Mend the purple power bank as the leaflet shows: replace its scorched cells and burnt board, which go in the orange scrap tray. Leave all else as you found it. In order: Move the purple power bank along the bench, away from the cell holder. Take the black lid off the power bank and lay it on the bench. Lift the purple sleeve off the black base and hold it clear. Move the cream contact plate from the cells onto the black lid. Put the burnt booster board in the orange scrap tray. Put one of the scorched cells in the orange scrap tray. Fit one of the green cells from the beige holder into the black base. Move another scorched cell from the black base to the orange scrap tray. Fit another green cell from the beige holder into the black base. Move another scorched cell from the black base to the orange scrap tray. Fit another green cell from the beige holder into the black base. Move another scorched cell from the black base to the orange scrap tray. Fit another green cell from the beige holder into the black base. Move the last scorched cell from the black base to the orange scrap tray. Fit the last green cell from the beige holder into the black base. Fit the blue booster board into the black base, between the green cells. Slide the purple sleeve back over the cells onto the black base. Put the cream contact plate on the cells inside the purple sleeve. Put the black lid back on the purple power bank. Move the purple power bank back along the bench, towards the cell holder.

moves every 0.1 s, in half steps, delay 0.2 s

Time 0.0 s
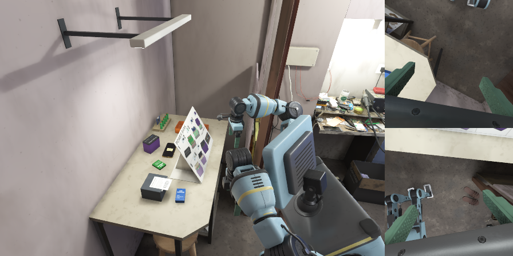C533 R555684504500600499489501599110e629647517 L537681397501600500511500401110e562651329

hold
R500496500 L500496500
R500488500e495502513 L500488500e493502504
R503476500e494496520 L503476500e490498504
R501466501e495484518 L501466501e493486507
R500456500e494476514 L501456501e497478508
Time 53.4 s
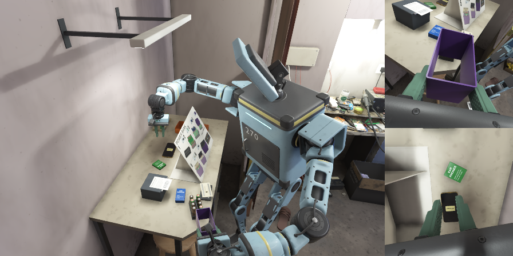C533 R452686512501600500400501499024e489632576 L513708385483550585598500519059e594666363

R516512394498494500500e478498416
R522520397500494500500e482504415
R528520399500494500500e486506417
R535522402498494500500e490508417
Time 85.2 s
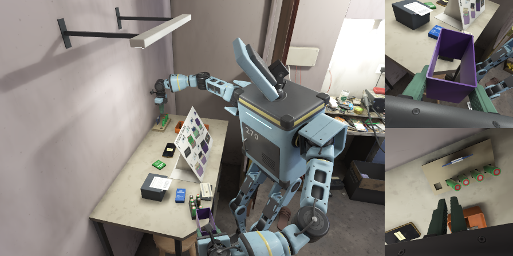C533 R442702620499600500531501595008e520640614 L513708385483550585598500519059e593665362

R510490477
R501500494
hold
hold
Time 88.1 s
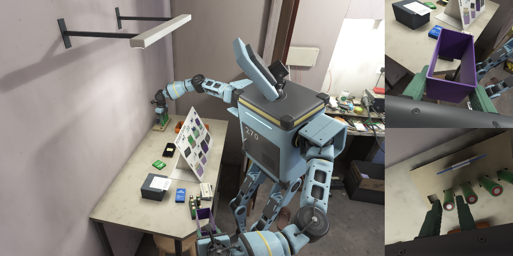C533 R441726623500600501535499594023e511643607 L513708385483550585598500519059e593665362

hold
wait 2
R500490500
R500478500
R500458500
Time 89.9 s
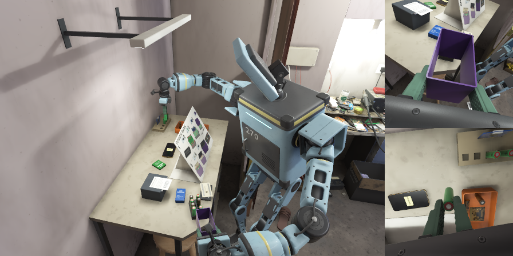C533 R452693591499600500503500600017e525641617 L513708385483550585598500519059e593665362

R505496389498470500500
R501498391498472500500
R499500390500472498500e444478459
R495500390500470498500
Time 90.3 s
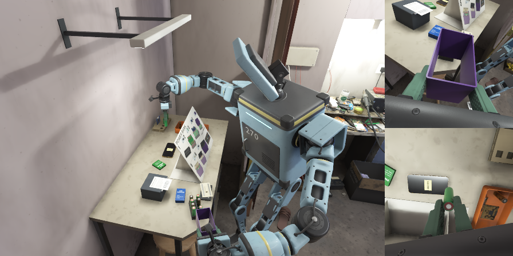C533 R454691567499600500481500598017e516638611 L512708385483550585598500519059e593665362

R493498392498472500500
R496502394498472500500
R493500390498472500500
R495500390500472500500e447480427
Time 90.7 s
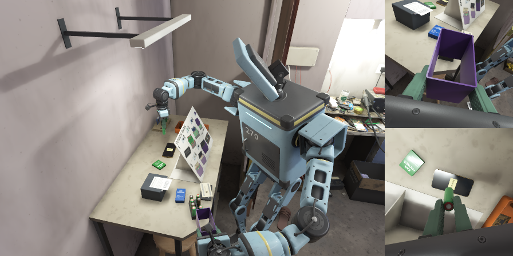C533 R453691543500600500460500592017e503633599 L512708385483550585598500519059e593665362

R495500392500472500500e452478424
R497500392500470500500
R502502393500470502500
R508504393498470502500
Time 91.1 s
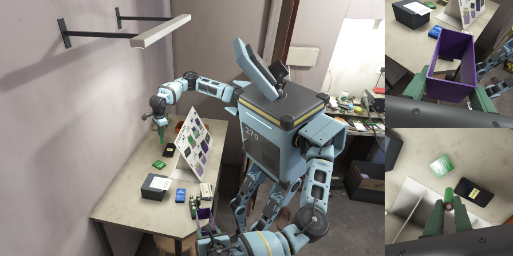C533 R451691519500600500441500581017e492629581 L512708385483550585598500519059e593665363

R514504394498470500500
R522506395500470500500e475496414
R528510395500468500500e481494413
R536512400498468500500e486500421
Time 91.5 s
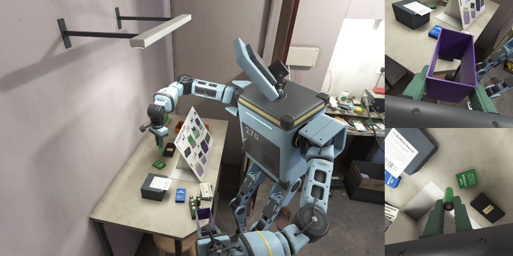C533 R453692495500600500424500565017e485629563 L513708385483550585598500519059e593665363

R547514403498466500500e490504423
R553516410500466500500e495506424
R560514412500468500500e499506426
R566520417500470500500e503510429
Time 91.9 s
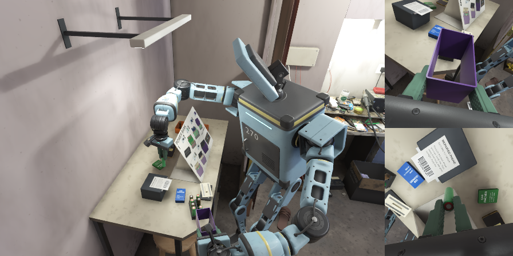C533 R462695473500600500410500543017e483629545 L513708385483550585598500519059e593665362

R571522423498468500500e505510433
R577522428498468500500e508508437
R584526435500470500500e510512437
R588524439500470500500e514514436
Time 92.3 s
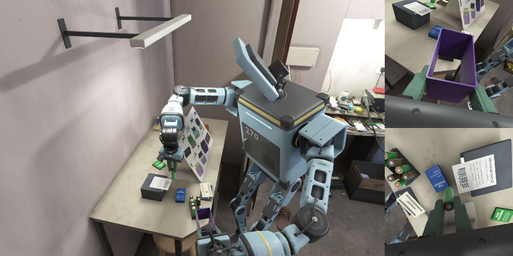C533 R477699455500600500402500520017e484631529 L512708385483550585598500519059e593665362

R587522443498472500500e516512438
R589524445498472500500e520514436
R587526447500474500500e524516435
R572520455500478500500e523512446
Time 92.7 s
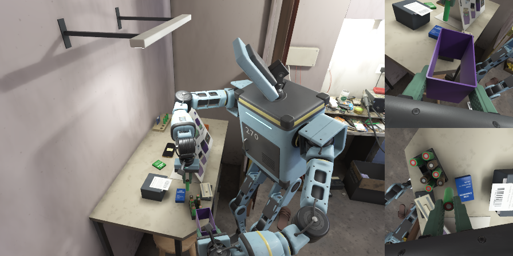C533 R496705442500600500400500498017e487635515 L513708385483550585598500519059e593665362

R555516466500482498500
R528508483
R508500495
hold
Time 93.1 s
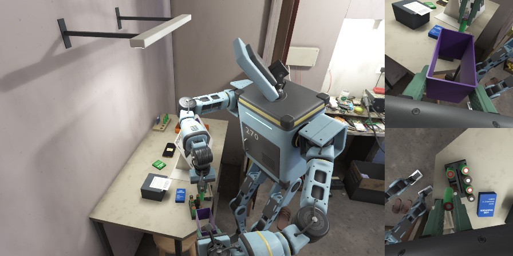C533 R510709433500600500402500482017e491637506 L513708385483550585598500519059e593665362

hold
R496514496500498504500
R491530493501498510500
R489544493503498514500
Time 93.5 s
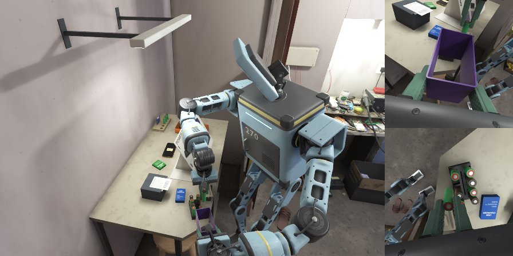C533 R510709433500600500402500482017e492637505 L513708385483550585598500519059e593665362

R488548497504500516500
R490542499501500514500
R492532499501500512500
R498522498
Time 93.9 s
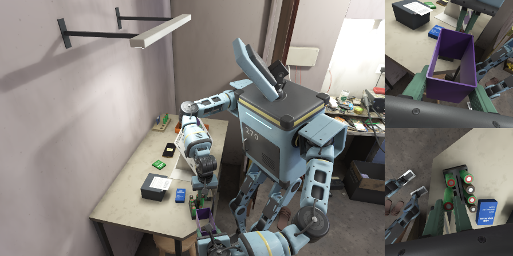C533 R508719432490599502402490481017e494641501 L513708385483550585598500519059e593665362

R500514500e505500493
R502508500
hold
R504504498
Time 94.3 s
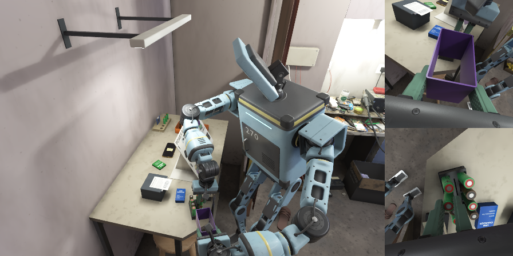C533 R507723431485599502403486481017e495642500 L513708385483550585598500519059e593665363

R504502498
R500502498499500492500
R496504500497500486500
R494502501497500488500
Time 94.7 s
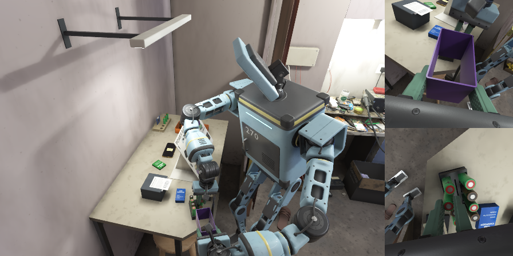C533 R508724431486599502403487481017e495643500 L513708385483550585598500519059e593665363

hold
hold
hold
hold
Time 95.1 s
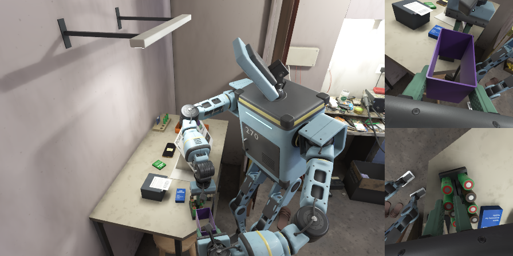C533 R507724431493600501402494481017e494644502 L512708385483550585598500519059e593665363

R496504500497500492500
R492508501497500486500
R492514503499500490500
R494516503500500496510
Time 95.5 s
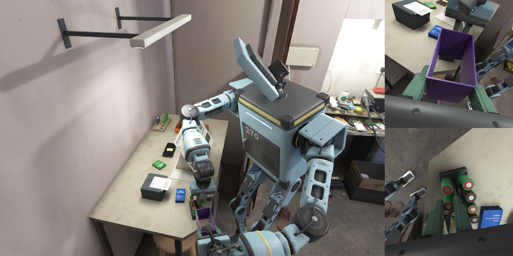C533 R507725431497600500402497481017e493646503 L513708385483550585598500519059e593665363

R498510500500500500507
R500502500
hold
R500498500
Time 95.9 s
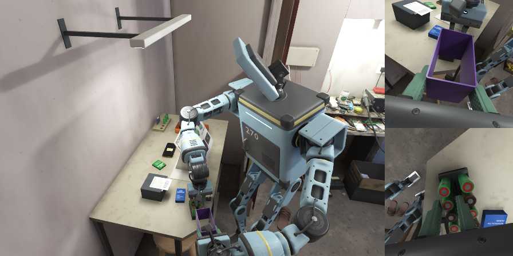C533 R506728431500600500402500481024e493648504 L513708385483550585598500519059e593665363

R500484500
R496466500
R480458498
R464460498
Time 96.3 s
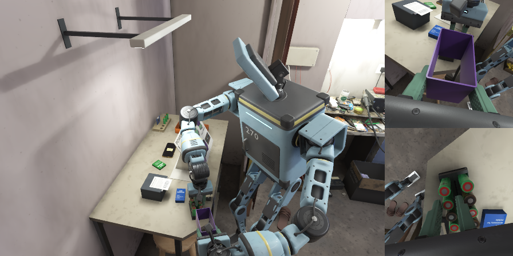C533 R506725431500600500402500481024e493646504 L513708385483550585598500519059e593665363

R459470496
R466482497
R482492498
hold
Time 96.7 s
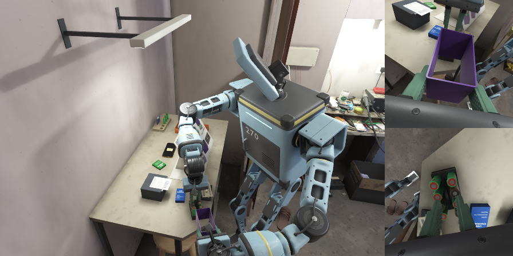C533 R499717431500600500402500481024e492643505 L513708385483550585598500519059e593665363

R500500500
hold
R500504500
R502518496e503502492
R503532494
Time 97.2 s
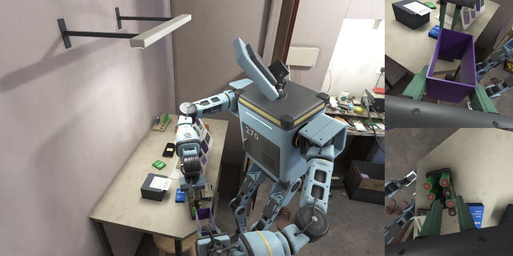C533 R497717431500600500402500481024e492643505 L513708385483550585598500519059e593665363

R503534494
R502532498
R500532500
R500528500
